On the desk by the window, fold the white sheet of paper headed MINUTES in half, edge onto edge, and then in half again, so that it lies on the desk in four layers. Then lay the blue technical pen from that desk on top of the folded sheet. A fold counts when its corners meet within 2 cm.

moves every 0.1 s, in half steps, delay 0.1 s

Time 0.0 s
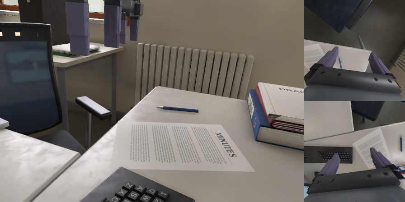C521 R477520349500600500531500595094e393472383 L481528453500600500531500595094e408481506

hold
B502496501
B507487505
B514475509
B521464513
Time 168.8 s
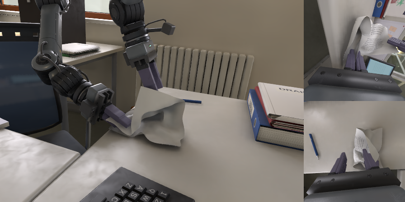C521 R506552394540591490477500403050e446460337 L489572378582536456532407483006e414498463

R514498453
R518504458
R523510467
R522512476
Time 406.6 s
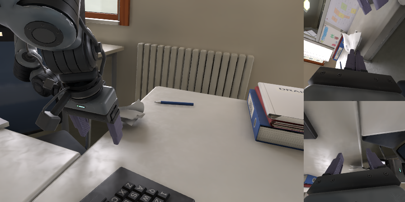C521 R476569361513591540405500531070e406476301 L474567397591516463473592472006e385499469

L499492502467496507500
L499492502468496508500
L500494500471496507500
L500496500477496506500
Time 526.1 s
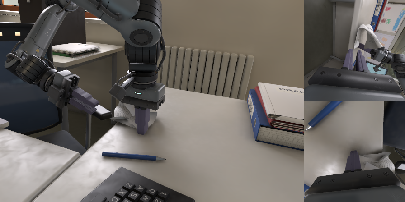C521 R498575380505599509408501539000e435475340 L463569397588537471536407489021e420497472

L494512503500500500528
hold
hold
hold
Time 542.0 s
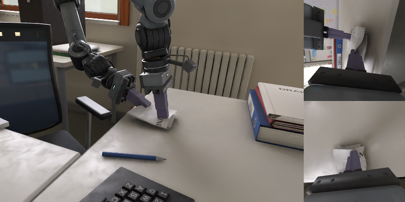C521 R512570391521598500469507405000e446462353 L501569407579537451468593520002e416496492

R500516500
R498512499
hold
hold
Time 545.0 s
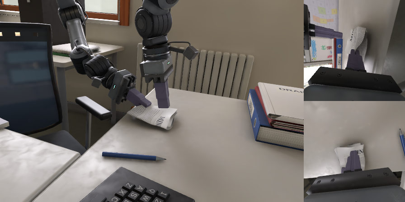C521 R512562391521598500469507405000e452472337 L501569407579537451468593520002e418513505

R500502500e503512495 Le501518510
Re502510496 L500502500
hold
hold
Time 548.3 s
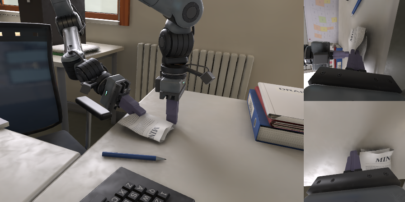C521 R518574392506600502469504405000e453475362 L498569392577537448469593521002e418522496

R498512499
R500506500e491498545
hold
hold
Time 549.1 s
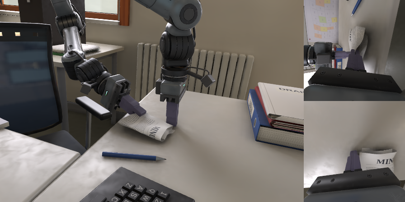C521 R518575392505600502469503405000e452474372 L498569392577537448469593521002e418522496

L492502502e503498504
L490502501
L488502501
L486502501
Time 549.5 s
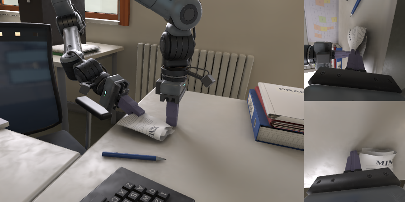C521 R518575392505600502469503405000e452474371 L497570392577537448469593521002e418522496

hold
L489500499
hold
hold
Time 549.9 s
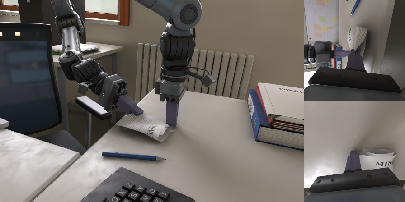C521 R518575392504600502469503405000e452474371 L496570392577537448469593521002e417522496

L492502498
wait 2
L494502499
L496500498
L502498496
L505498496
L506498497
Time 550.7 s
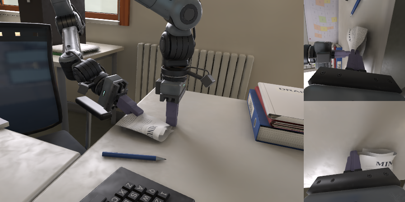C521 R518575392505600502469503405000e452474371 L496570392577537448469593521002e417522496

hold
L503500499
hold
hold
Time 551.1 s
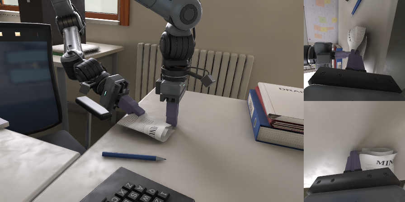C521 R518575392505600502469503405000e452474371 L497570392577537448469593521002e418522496

hold
R499500502e506502476
R499494502501500498500
R499486502
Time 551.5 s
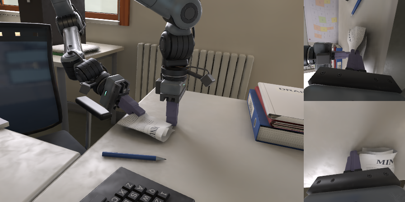C521 R518575392505600502469503405000e452474369 L497570392577537448469593521002e418522496

R501476503502500496500
R500472509503500495500
R497470505501500494500
R493470505501500494500
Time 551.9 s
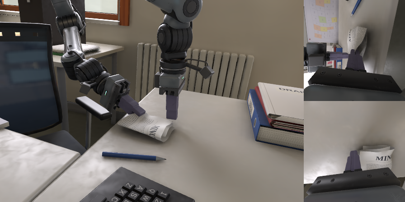C521 R518570393508600503469505405000e454474357 L497569392577537448469593521002e418522496

R492472507502500496500
R492476507502500496500
R490478506502500496500
R490482501
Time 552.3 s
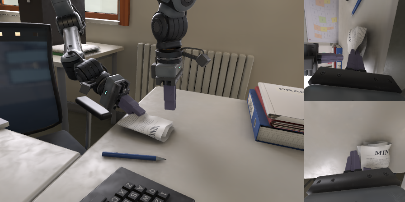C521 R516564395512599504470507405000e455472348 L497569392577537448469593521002e418522496

R495486502501500498500
R499492502
R499498502
hold
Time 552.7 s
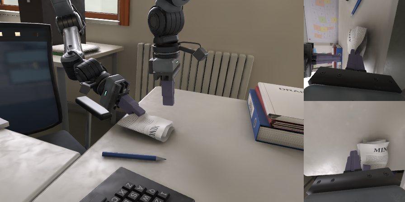C521 R515561395513599504470508405000e455472344 L497570392577537448469593521002e418522496

hold
R498500504498490499500
R495498509499478497500
R495494513497466496500
R492494514496458495500
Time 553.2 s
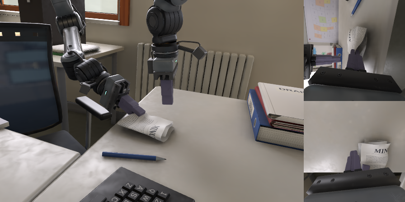C521 R515561396514599505481508402000e455472343 L497570392577537448469593521002e418522496

R492494519496450495500
R491492520496448495500
R491490520495448493500
R490492518495448493500
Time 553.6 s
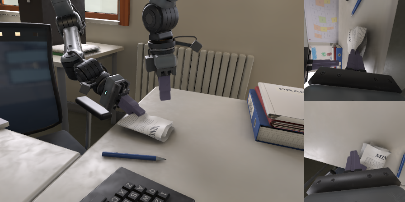C521 R513559400516599507518504402000e456469343 L497570392577537448469593521002e418522496

R490494518495450493500
R493494517495454493500
R492496514496464495500
R496496512497474496500
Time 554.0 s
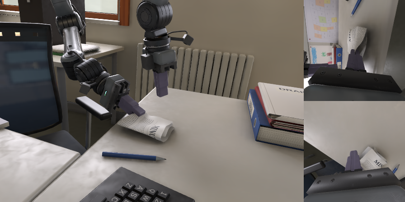C521 R511558404518598509553498415000e457466342 L497570392577537448469593521002e418522496

R497498505498486499500
hold
R500500500500500500500
hold
L500500500502500501500
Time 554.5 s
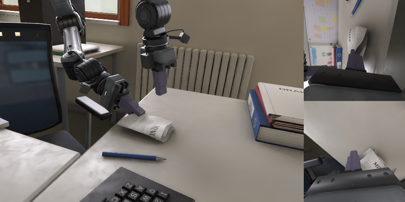C521 R510557405518598510560497420000e457465342 L497570392577537448469593521002e418522496

R499500497500496500500 L500494500508500498500
R499502497498492499500 L499488497515500492500
R496502498497488501500 L497484494522500489500
R494502499497484501500 L497480494528500486500
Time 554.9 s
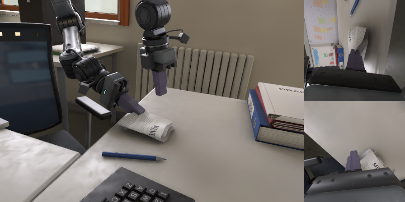C521 R510558405518598510563496423000e457465342 L497568391578539451472592529002e418522495

R495502497497482501500 L498476492533500481500e512504477
R495504497497480501500 L495474488536500481500e513504471
R495504497497478501500 L494476485536502479500
R495502497497478501500 L494478485535502478500
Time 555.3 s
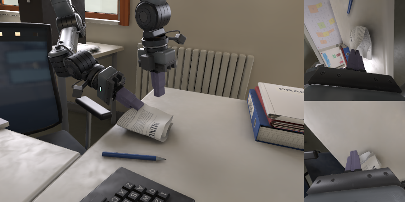C521 R509558404516598510574495433000e457464342 L496562389583539460485585551002e420523490

R495502497497480501500 L492480485535504478500
R495502497496480500500 L492480482535504478500
R495504497496480500500 L493482480533506477500
R495504497496480503500 L491484479533508477500e511500467
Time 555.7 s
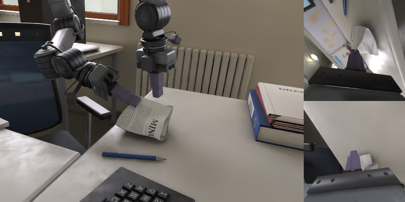C521 R508559404514599510584493446000e458463342 L494558385588534467500569572002e421524482

R495504497496480503500 L491486479533508477500e513498468
R495502497497480501500 L492486477533508477500
R495502497500480500500 L492490477532510479500
R495502497499482502500 L491492479528510481500
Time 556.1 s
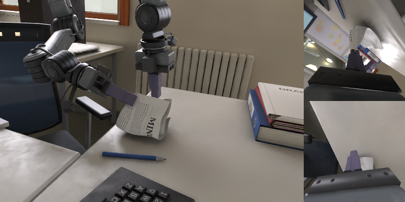C521 R507559403512599510591493459000e458461343 L492555381591526469516548586002e423524475

R496502498497486501500 L492494485524508486500
R497502501498490499500 L495498488516508491500
R497502501500494500500 L498500492509504496500
hold
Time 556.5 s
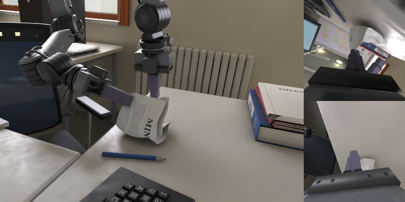C521 R506560403510599510595493469000e458461343 L491554377592522467525532591002e424524472

L500500500500500500500
hold
hold
hold
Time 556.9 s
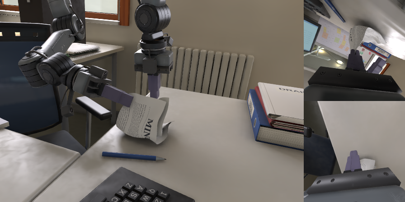C521 R506560403510599510595493469000e458461343 L491554377592523467525531592002e424524472

hold
R496500498497500501500 L496500503
R494500499 L494500503503502499500
R489502499496500503500 L490500506505502496500
R485502499494500503500 L487500507505502496500
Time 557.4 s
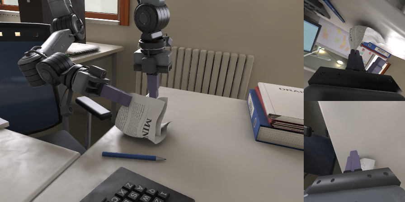C521 R505560402510599508595493469000e458461343 L490554378592522467526530592002e424524473

R483502498493500505500 L485500508506502497500
R482502499493500505500 L484500509506504497500
R483502498491500504500 L484500509506504497500
R482502499492500502500 L485500510507502495500
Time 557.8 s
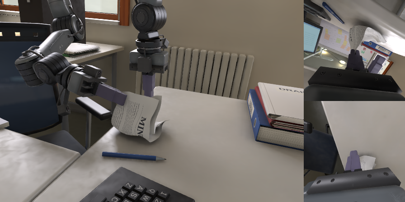C521 R501561402506600503595495469000e458460345 L487554380591521465529525592002e423524475

R482502499494500503500 L484500509507502495500e485504510
R483504498493500505500 L482500508506502497500e479506514
R483504498493502505500 L484502509506502497500e480504512
R485502499494502503500 L488500509506502497500e483504511
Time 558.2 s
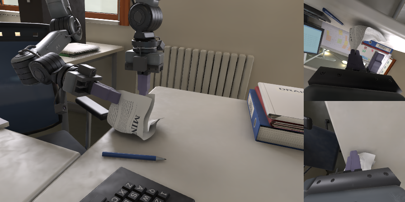C521 R497561402503600497595496470000e459461348 L483554382591520465531520593002e420525477

R489500499495500502500 L490500506505502498500e483504511
R492500498496500503500 L494502503503502499500e485502508
L496500503e491500504
R498502499 Le496500503
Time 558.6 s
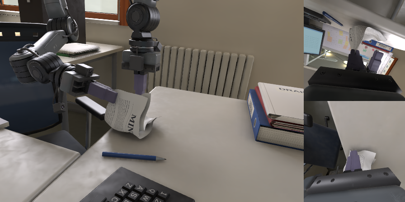C521 R495561401501600494595497469000e459461350 L481554383591520464533517593002e416525479

hold
R500500500
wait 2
R505500496
R508500489500502500500
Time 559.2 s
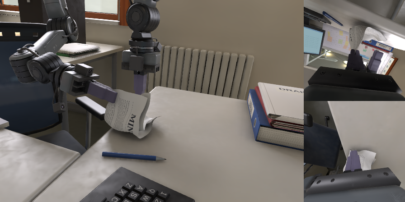C521 R495561401501600494595497469000e459461350 L481554383591520464533517593002e416525480

R514502483500506500500
R517506477500508500500
R518510476502508501500
R518514476502506501500
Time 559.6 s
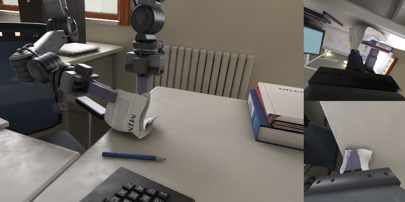C521 R498562397501600494594497465000e458461349 L481554383591520464533517593002e416525480

R514520478502506501500
R510526482500508500500
R507530488499508502500
R505532491501508503500
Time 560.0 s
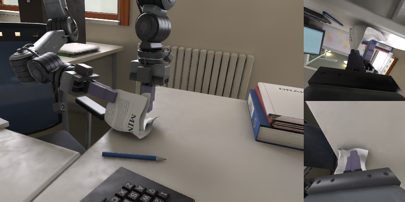C521 R501567393500600494591498460000e458463348 L481554383591520464533517593002e416525480

R503532495502508501500
R500530496500508500500
R499524497500506500500
R500516500
